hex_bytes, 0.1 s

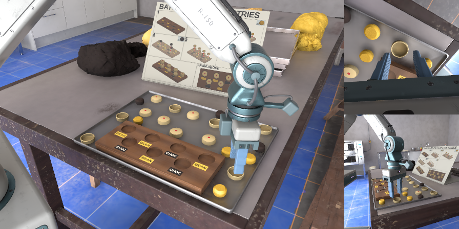R 142 426 503, 0 100 -1, -2 -1 -100, 42. Base. Camera 477, 0 52 85, 100 0 0

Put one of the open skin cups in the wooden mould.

8037F48057F77EA8189DD800800800
